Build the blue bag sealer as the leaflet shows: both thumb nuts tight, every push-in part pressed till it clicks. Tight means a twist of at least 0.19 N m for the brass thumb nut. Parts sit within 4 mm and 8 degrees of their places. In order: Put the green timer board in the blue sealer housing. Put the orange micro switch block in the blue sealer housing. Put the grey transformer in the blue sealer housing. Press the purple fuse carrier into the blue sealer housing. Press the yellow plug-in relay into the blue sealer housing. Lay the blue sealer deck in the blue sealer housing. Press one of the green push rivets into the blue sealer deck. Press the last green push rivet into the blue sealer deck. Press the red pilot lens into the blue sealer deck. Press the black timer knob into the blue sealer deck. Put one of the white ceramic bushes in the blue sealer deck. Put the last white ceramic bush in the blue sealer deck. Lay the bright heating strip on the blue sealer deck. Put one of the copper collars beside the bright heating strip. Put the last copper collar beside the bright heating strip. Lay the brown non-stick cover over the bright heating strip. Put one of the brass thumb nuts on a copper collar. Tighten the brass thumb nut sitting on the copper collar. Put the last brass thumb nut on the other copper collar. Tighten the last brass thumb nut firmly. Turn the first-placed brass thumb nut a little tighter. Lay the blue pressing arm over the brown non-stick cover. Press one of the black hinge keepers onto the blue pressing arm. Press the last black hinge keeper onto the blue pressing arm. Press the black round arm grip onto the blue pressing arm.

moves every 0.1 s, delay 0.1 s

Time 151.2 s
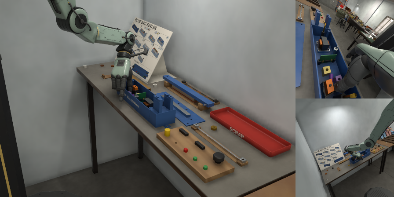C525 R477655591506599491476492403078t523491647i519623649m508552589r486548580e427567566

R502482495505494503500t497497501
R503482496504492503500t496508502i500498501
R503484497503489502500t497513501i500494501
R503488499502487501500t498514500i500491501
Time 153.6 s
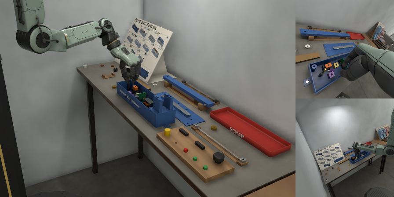C525 R482640595499600504593502463001t520541647i522569649m508552589r487548579e400576532

R502503502502485500500
R502503501502485500500
R503503501501484500500
R502503502501484500500
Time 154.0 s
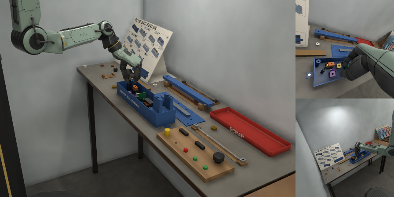C525 R483641596497600505599503487007t519538649i521574650m508553590r487548580e397576529

R502504502501485500500
R502504501502485500500
R502503502502485501500
R502503502501485501500
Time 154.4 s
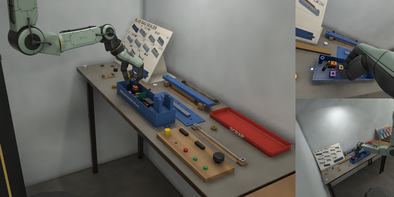C525 R484643597495600506599504511006t519538649i521574650m508553590r487548580e394576527

R503503502501484501500
R503503502501485500500
R503502502501487500500
R502502501501488500500
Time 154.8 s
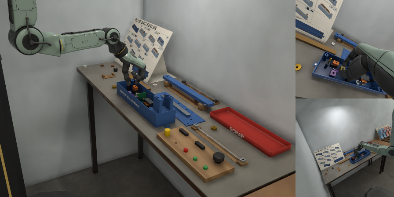C525 R485644598493600505594505534006t519538649i521574650m508553590r487548580e394576528

R501502500501492500500
R500501500501496501500
R500500501500498501500
R500500500500499500500
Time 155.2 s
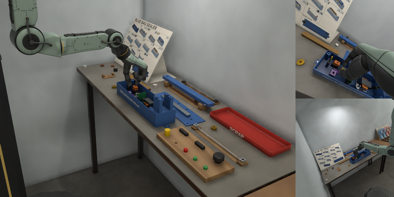C525 R485645598491599506588505546006t519538649i521574650m508553590r487548580e395576529

hold
hold
hold
R500505500
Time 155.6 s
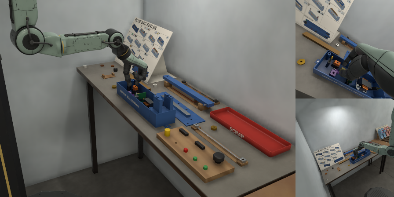C525 R485645598491599506588505547006t519538649i521574650m508553590r487548580e395576529

R500510500
R500511500
R500511500
R501510500
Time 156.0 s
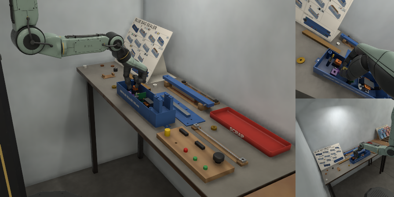C525 R485649598491599506588505547006t519538649i521574650m508553590r487548580e396576530

R501511500
R501510500
R500510500
R500510500
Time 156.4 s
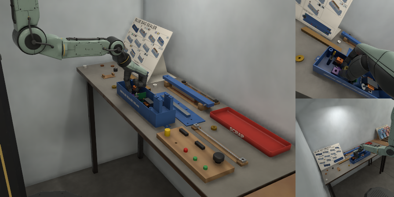C525 R486654598491599506588505547006t519538649i521574650m508553590r487548580e397576530

R500510500
R500506500
R500502500
R500502500499499500500
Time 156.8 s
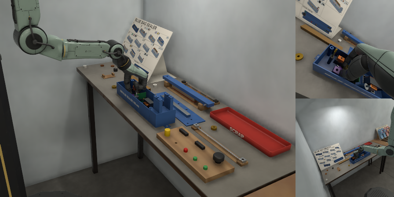C525 R486657598491599506588505547006t519538649i521574650m508552590r487548580e397576531

Rt501500499
R500501500
R500501500500500501500
Rm500501500
Rt500499501
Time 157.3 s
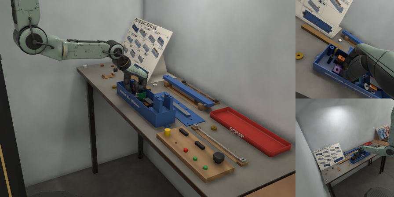C525 R486657598492600505588505548006t520538648i521574650m508552590r487548580e397576531

hold
R500502500
R500504500
R500506500m499501501
R501506500
R501507501
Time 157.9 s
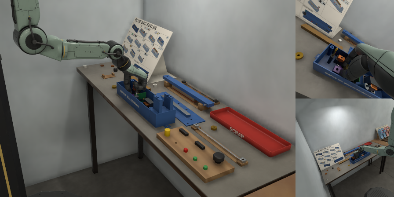C525 R486658598492600505588504548006t519538649i521574650m508552589r487548580e397576531

R501507501i500501500
R501508501t500498500m500502503
R501508501t500497500
R501507501t500496500
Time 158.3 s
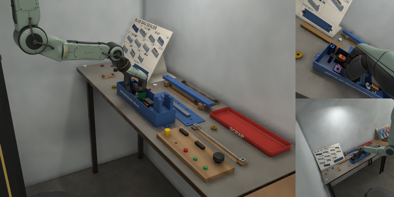C525 R486659598492600506588504547003t519541648i521574650m507551588r487548580e398576531

R501507500t500494501m500503504
R501507500t500493501
Rt500492502i499502501m500504504
Rt500491502
Rt500490502
Rt500490501m500505505
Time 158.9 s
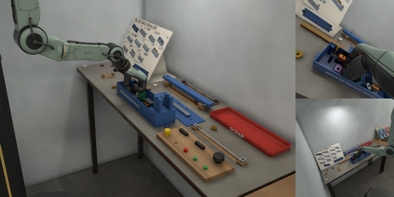C525 R486660598493600505588504548003t519542648i521575651m508551588r487548580e398576531

Rt501489501
R501507500
Rt501487502
Rt501486502i500500499m499506506
R501504500t501485502
R501500500
R501497500t501483502m499507507
R501494500501500503500t500482503
R503494500503500506500t500481503
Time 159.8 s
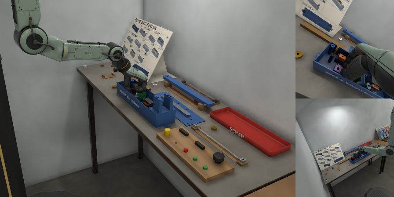C525 R486660598492600505588505547001t520543647i521574650m508551588r487548580e398576531

R505494500504500509500t500480503m500507507
R506496499505500511500t500481503i499501501
R507498499505500511500t501481502
R507501500503500508500
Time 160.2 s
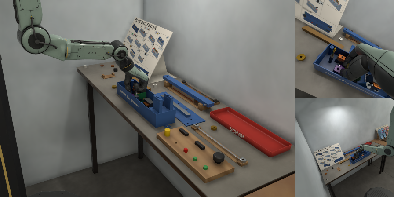C525 R485658598480597510587513547006t519539649i521576650m508552589r487548580e400576533

R506504501i500499500
R506505501m500508508
R506507501500499503500i500498499
R506508501t502483502
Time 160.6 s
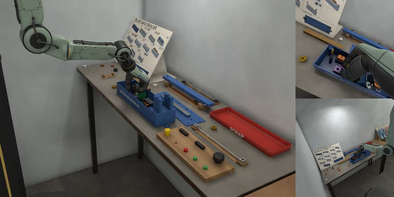C525 R485658598476596513587515547007t519538649i521576651m508551588r487548580e402576534

R506509500m499509508
Rm499510509
R505509501
R505509501
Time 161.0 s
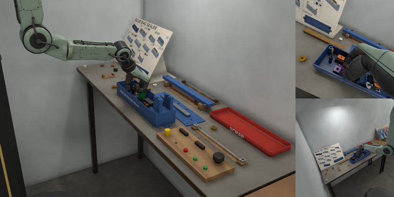C525 R485658598477596513587515547006t520538649i521574650m508551588r487548580e402576534

hold
Rm500511510
hold
Rt501483501
Rt501483501m498512510
hold
R505507501m498512511
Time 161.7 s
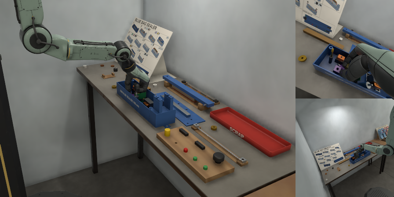C525 R485658597476596513587515547005t521539648i521574650m508552588r487548580e402576534

R504504501t499482502m499512511
R503502501
R503500501t499480502
R503498501
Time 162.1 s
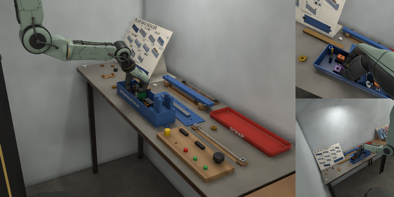C525 R485658597476596513587516546003t520541648i521575650m508553590r487548580e401576533

R503497501t499478503
R503496501
Rt499476503
R504497501
